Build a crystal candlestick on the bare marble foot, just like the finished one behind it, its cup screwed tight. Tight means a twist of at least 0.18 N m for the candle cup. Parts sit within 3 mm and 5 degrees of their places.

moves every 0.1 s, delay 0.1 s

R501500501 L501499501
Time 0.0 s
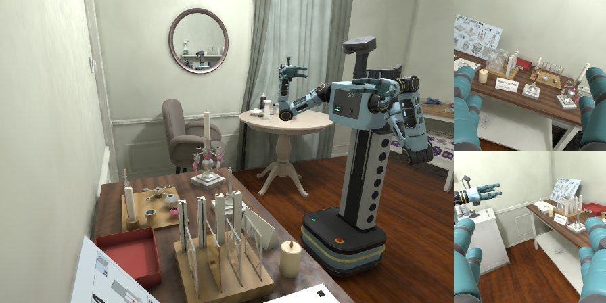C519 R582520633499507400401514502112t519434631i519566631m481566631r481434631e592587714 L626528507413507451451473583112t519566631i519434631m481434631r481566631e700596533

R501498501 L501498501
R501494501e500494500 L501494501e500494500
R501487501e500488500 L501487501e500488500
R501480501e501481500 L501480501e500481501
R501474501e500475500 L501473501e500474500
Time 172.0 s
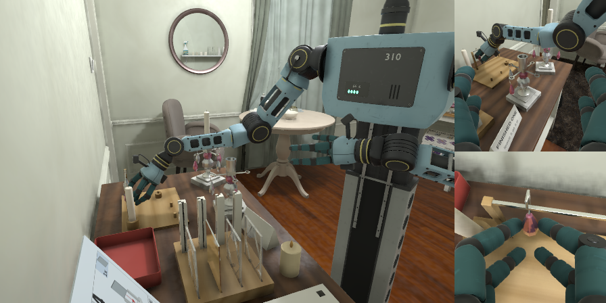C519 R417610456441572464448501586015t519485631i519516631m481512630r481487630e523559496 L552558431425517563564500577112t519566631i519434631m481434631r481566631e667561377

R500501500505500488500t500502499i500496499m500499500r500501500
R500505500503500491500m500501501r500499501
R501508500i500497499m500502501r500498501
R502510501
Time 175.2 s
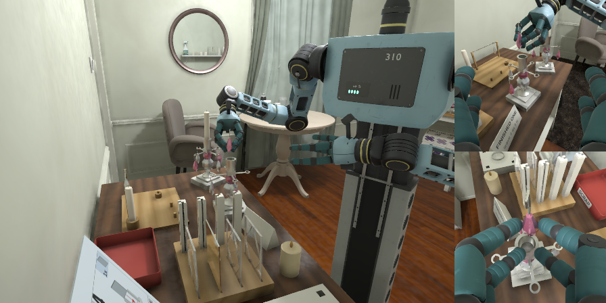C519 R499570471506561421400500492016t519484632i519516631m481512630r481487630e568557532 L552558431425517563564500576112t519566631i519434631m481434631r481566631e667561377

hold
hold
hold
hold
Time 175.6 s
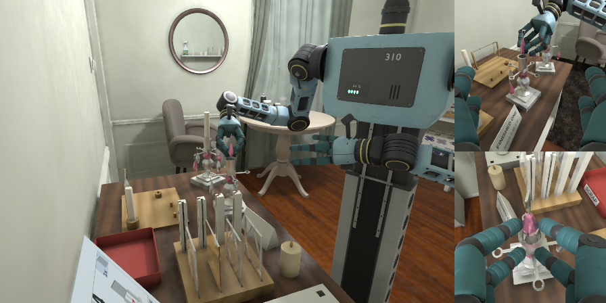C519 R500573471508561421400500491016t519484632i519516631m481512630r481487630e568557532 L552558431425517563564500577112t519566631i519434631m481434631r481566631e667561377

hold
hold
R500500499
hold
hold
R500499500
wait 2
R501503501497500500500
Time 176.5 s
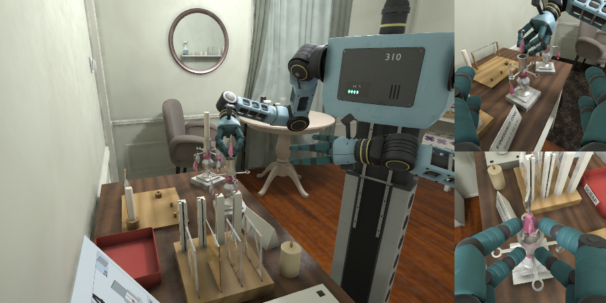C519 R499573471508561422400500491016t519484631i519516631m481512630r481487630e568557532 L552558431425517563564500577112t519566631i519434631m481434631r481566631e667561377

R502507502495500500500
R502510502
R501511501
R501512500
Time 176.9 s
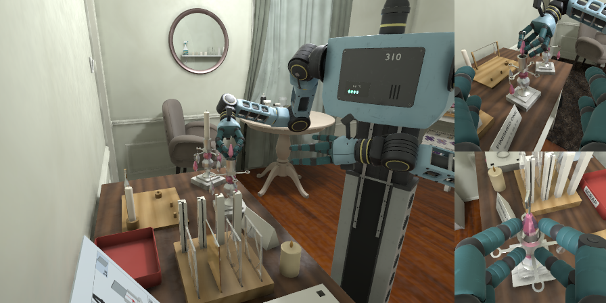C519 R500575472508558419400500491016t519484631i519516631m481512630r481487630e569558530 L552558431425517563564500577112t519566631i519434631m481434631r481566631e667561377

R501511500i500499499
R501508500t500501500i500499500
R501504499t500499500i500501500m500501500r500499500
Rt500496500i500503500m500504500r500496500
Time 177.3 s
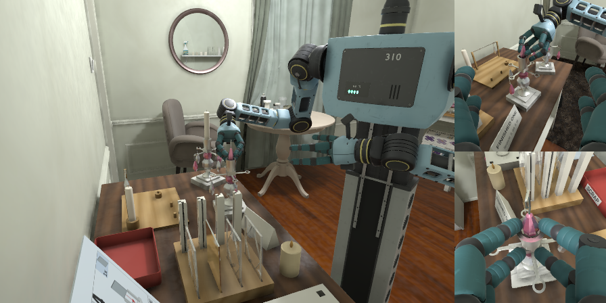C519 R500579472508558419400500490016t519484632i519517631m481512630r481487630e570558530 L552558431425517563564500577112t519566631i519434631m481434631r481566631e667561377

Rt500494500i500505500m500506500r500494500
Rt500493500i500506500m500509501r500492501
R501500500r500493501
hold
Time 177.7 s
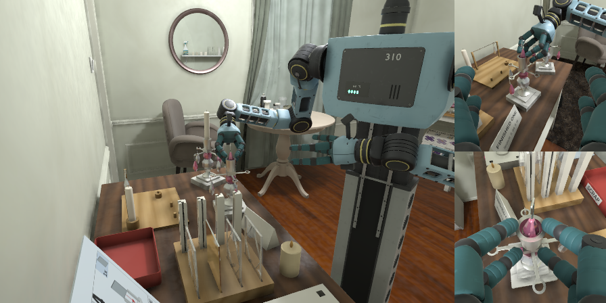C519 R500579471508558419400500491025t519479632i519521631m481517631r481482631e570558530 L552558431425517563564500577112t519566631i519434631m481434631r481566631e667561377

Rm500503500r500497500
hold
hold
R501498500 L501498500
R501492500e499494499 L501493500e500493500
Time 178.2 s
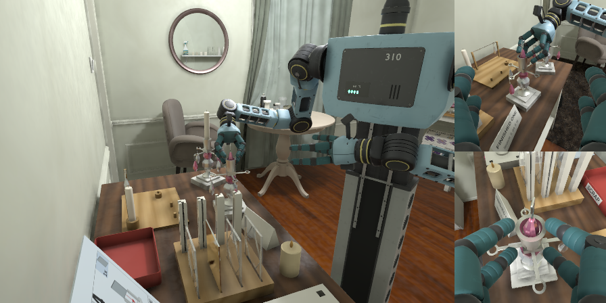C519 R500579471508558419400500491031t519476632i519523631m481523631r481477631e570558530 L552558431425517563564500577112t519566631i519434631m481434631r481566631e667561377

R501484500e499486499 L501485500e500484500
R501476500e499478499 L501476500e500476500
R501469500e499473500 L501469500e499473499
R501467500e498472501 L501467500e499472499
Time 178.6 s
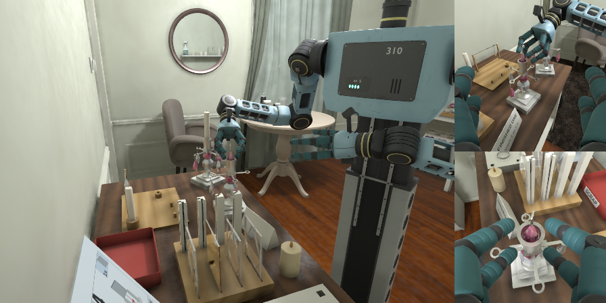C519 R500573472508558419400500491031t519476632i519523631m481523631r481477631e570552530 L552551431425517563564500577112t519566631i519434631m481434631r481566631e667555377

R501468500e499472501 L501469500e500472500
R501470500e499472500 L501470500e500472500
R501472500e499472500 L501472500e500472500
R501472500e499472500 L501471500e500472500
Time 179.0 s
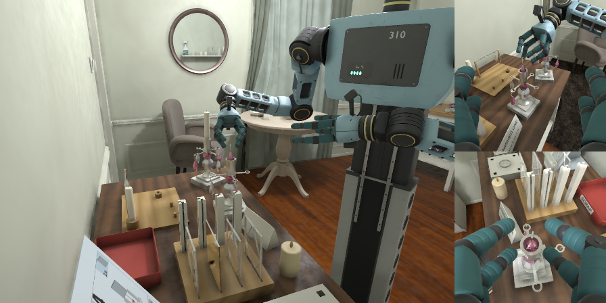C519 R500564472508558419400500490031t519476632i519523631m481523631r481477631e569545530 L552542431425518563564500577112t519566631i519434631m481434631r481566631e667548377

R501472500e499472500 L501472500e500472500
R501472500e499472500 L501472500e500472500
R501473500e499473500 L501473500e501472500
R501475500e500473499 L501476500e501472500
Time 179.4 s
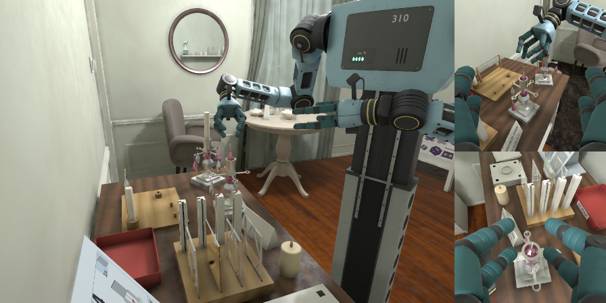C519 R500555472508558419400500490031t519476632i519523631m481523631r481477631e569536530 L552533431425517563564500577112t519566631i519434631m481434631r481566631e667539377

R501481500e500476498 L501482499e502474501
Le502483501
L501496500
hold
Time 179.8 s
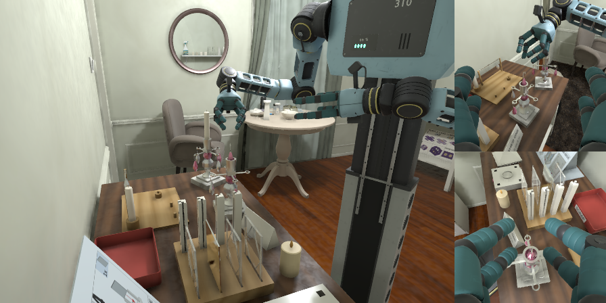C519 R500549472508558419400500491031t519476632i519523631m481523631r481477631e570528529 L552528430425517563564500577112t519566631i519434631m481434631r481566631e667531377

hold
hold
R500499499504495502500t500502500i500498500m500499500r500501500
R500500499509490503500t500507498i500491498m500492498r500508498
R500501498515482506500t500503500i500497500m500497500r500503500
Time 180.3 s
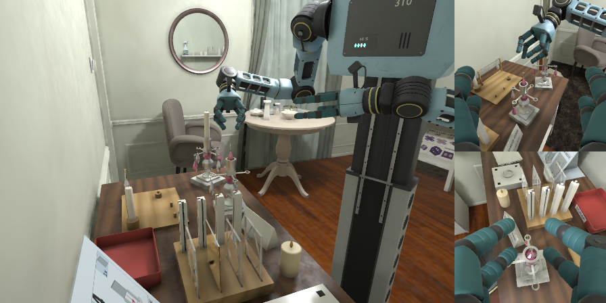C519 R500549471509559420401500488029t519477632i519523631m481522631r481477631e569528530 L552528431425517563564500577112t519566631i519434631m481434631r481566631e667530377

R499502498520475508500t500507498i500491497m500491498r500509498
R499503497524468512500t500499501i500502501m500502501r500499501
R499503497525462514500m500502501
R500504497524457517500t500497501i500504501e439464522
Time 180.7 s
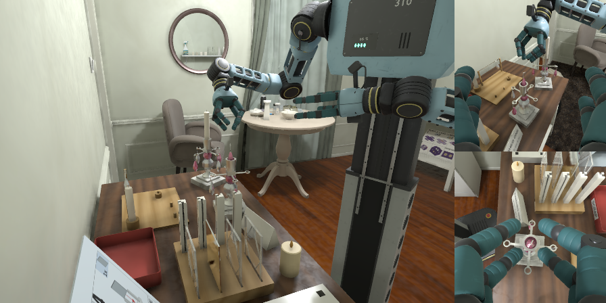C519 R499550471522577440408495460019t519482631i519517630m481517630r481483630e558524535 L552528431425517563564500577112t519566631i519434631m481434631r481566631e667530377

R501505496522454517500e440460518
R501506497518452517500e445461512
R501506497514451516500
R501506498510449515500
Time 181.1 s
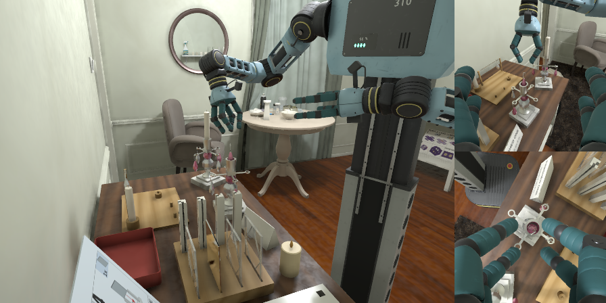C519 R499553471528592474442495419024t519480631i519520631m481520631r481481631e538513540 L552528431425517563564500577112t519566631i519434631m481434631r481566631e667530377

R502506498507448513500
R502507498504447511500
R502507499502447508500 L502499500
R502507499500447505500
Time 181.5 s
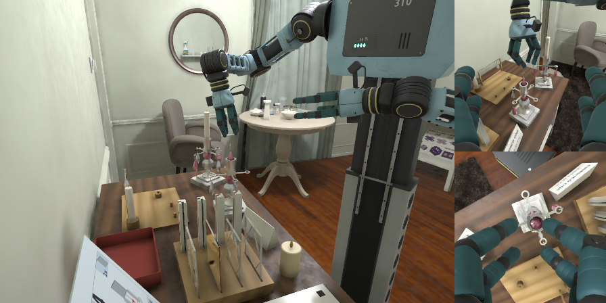C519 R499556470521598499505498400024t519480631i519520631m481520631r481481631e523502539 L552528430425517563564500577112t519566631i519434631m481434631r481566631e667531377

R502507499499447503500
R502507499498446501500
R502508500498446501500
R502508500498446500500
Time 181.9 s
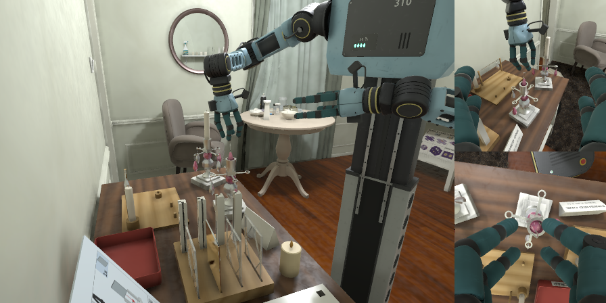C519 R499558470517598508555497417024t519480631i519520631m481520631r481480631e518497537 L552528430425518563564500577112t519566631i519434631m481434631r481566631e667531377

R502508500498447500500
R502507499498450500500
R502506499499455500500
R502504499499465500500
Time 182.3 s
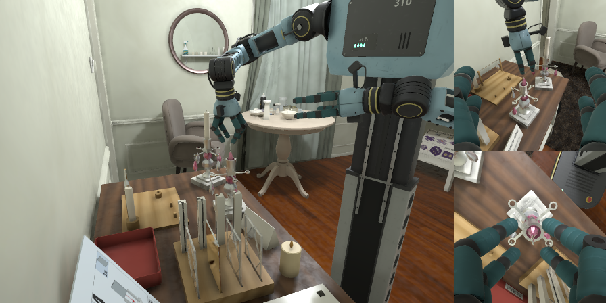C519 R499561470510598515592496462024t519480631i519520631m481520631r481480631e514493535 L552528430425517563564500577112t519566631i519434631m481434631r481566631e667531377

R502503500499474500500
R502501500499485500500
hold
hold
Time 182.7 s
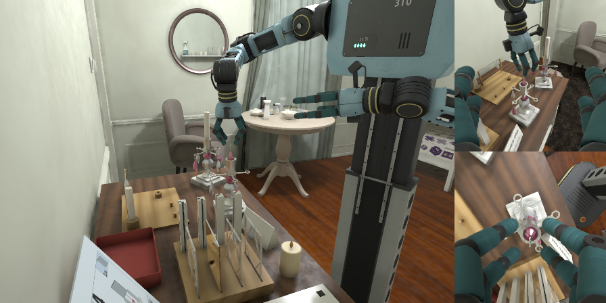C519 R499562470506598516599496489024t519480631i519520631m481520631r481480631e513491534 L552528430425517563564500577112t519566631i519434631m481434631r481566631e667531377

hold
hold
Re504509500
Re511523500
Re518535500
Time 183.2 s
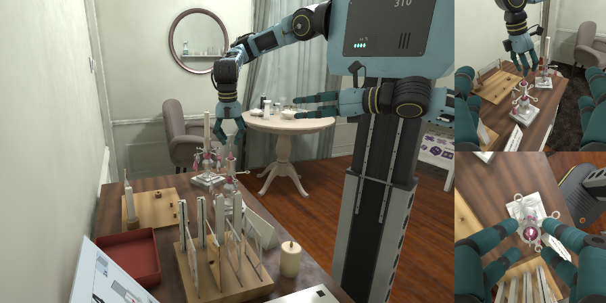C519 R499562470506599516599496490024t519480631i519520631m481520631r481480631e514494534 L552528430425518563564500577112t519566631i519434631m481434631r481566631e667531377

Re522540498
Re523540495
hold
Re510517496
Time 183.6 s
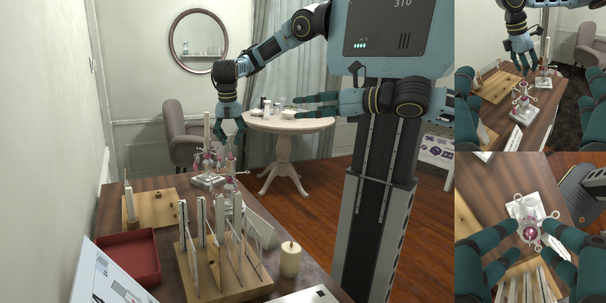C519 R499562470506599516599495490024t519480631i519520631m481520631r481480631e519503534 L552528431425518563564500576112t519566631i519434631m481434631r481566631e667531377

hold
hold
hold
R501501501
R502509502
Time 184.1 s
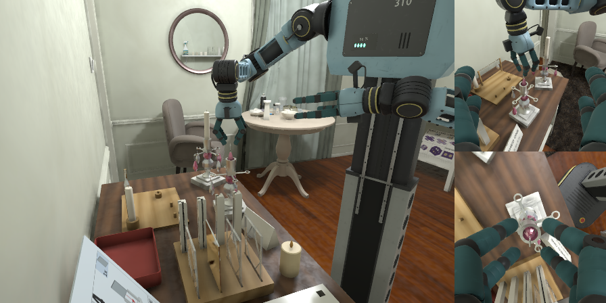C519 R499562470506599516599496490024t519480631i519520631m481520631r481480631e522507533 L552528430425517563564500577112t519566631i519434631m481434631r481566631e667530377

R502519504
R503525505
R503526504
R503522504500500501500
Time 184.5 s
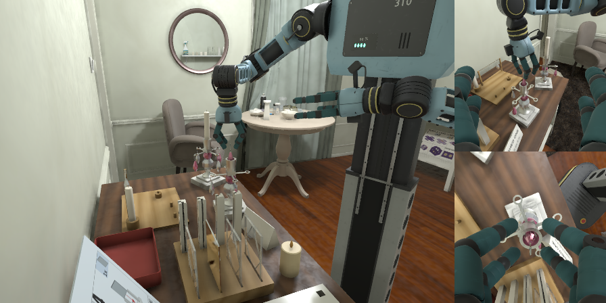C519 R500568471506598516599495490024t519480631i519520631m481520631r481480631e523508534 L552528430425517563564500577112t519566631i519434631m481434631r481566631e667530377

R503517503
R502510502
hold
hold
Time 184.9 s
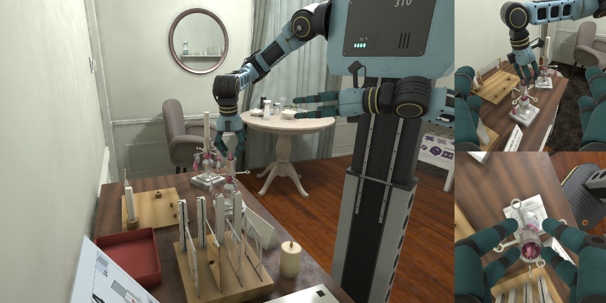C519 R500574472506598516599496490024t519480631i519520631m481520631r481480631e524509534 L552528430425518563564500577112t519566631i519434631m481434631r481566631e667530377

hold
Rt500506500i500495500m500495500r500505500
hold
Rt500506500m500495500r500505500
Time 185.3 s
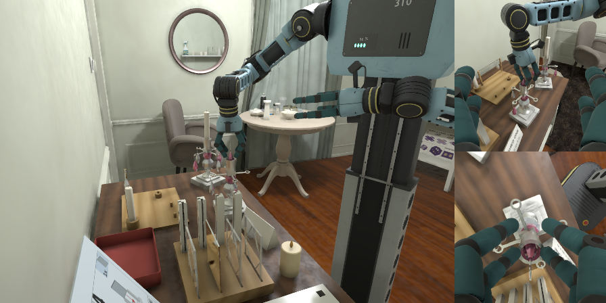C519 R500574472505599516599496490020t519482631i519518631m481518631r481482631e524509534 L552528430425517563564500577112t519566631i519434631m481434631r481566631e667530377

Rt500506500i500495500m500495500r500505500
Rt500506500i500495500m500495500r500505500
Rt500506500m500495500r500505500
Rt500506500i500495500m500499500r500501500
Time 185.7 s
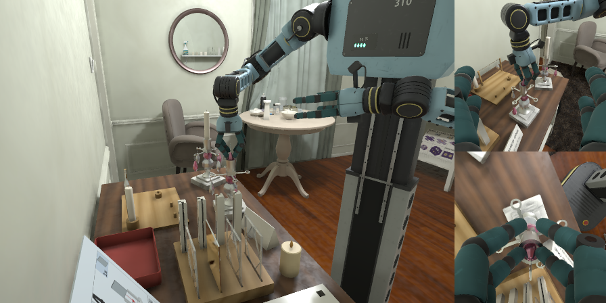C519 R500574472505599516599496490007t519490631i519513631m481513632r481487632e524509534 L552528430425517563564500577112t519566631i519434631m481434631r481566631e667530377

Rt500505499i500495500r500500499
Ri500495500m500500499r500500499
Rt500502500i500495500
Rt500501499i500498499m500496498r500503499
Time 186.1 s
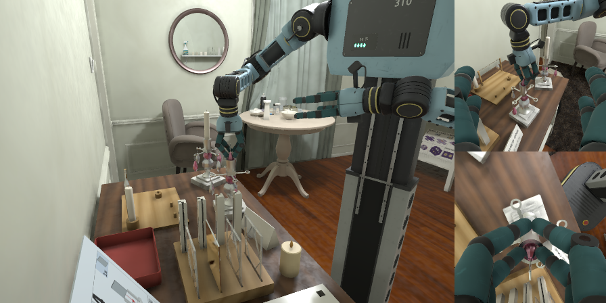C519 R500574472505599516599496490000t519495631i519509631m481514632r481486631e524509534 L552528430425517563564500577112t519566631i519434631m481434631r481566631e667530377

Rt500503499i500496498m500493498r500506498
Rt500504498m500493498
Ri500496498r500506498
Ri500496498m500494498
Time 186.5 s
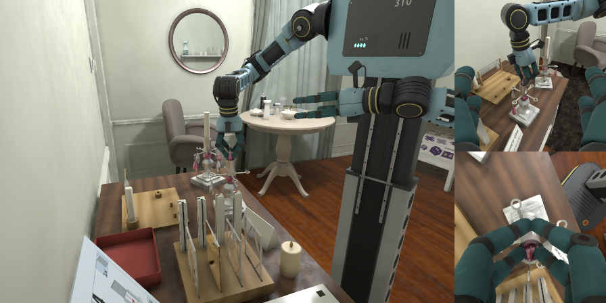C519 R500574472505599516599496490000t519495631i519508631m481512631r481487631e524509534 L552528430425517563564500577112t519566631i519434631m481434631r481566631e667530377

R501494500
R501484500
R500475501500502500500
R498470502500506500500
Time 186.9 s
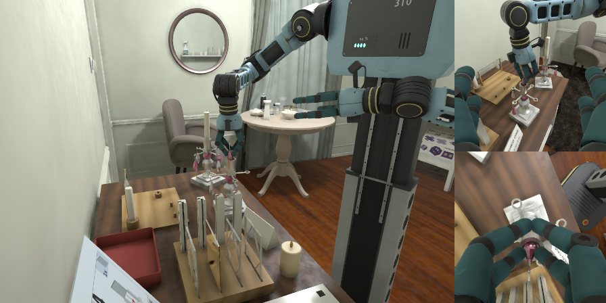C519 R500571472505599516599496490000t519495631i519508631m481512631r481487631e524509534 L552528430425517563564500577112t519566631i519434631m481434631r481566631e667530377

R494474503501514500500e492488502
R489482503501524500500e492491500
R485490503501535500500e490489499
R482496504501544500500e495497498
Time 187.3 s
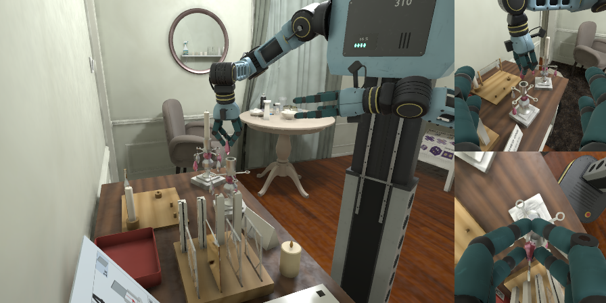C519 R497564473508598516596497473000t519495631i519508631m481512631r481487631e522505535 L552528430425517563564500577112t519566631i519434631m481434631r481566631e667530377

R483499506502550500500
R486503508502553499500t500502499
R490507510502554499500i500496498
R494512512502554499500
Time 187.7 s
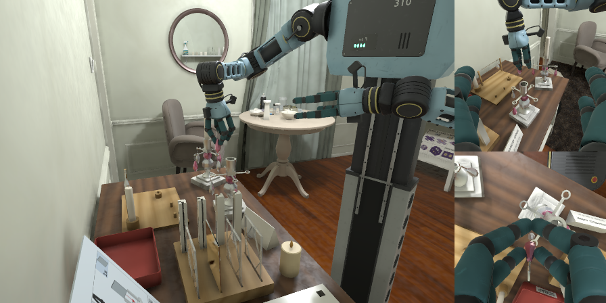C519 R492564474516598510567497426000t519495631i519508631m481512631r481487631e522506534 L552528430425517563564500577112t519566631i519434631m481434631r481566631e667531377

R498515514502554500500
R501519516502554499500
R503521517501554499500
R505522517501554499500
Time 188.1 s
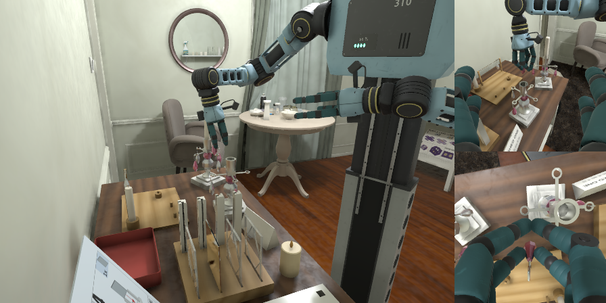C519 R490569479521598501513498401000t519495631i519508631m481512631r481487631e528512535 L552528430425518563564500576112t519566631i519434631m481434631r481566631e667531377

R506523518501554499500i500497499
R506523517501554499500e541521498
R506523518501554499500e542521496
R506523517500554499500
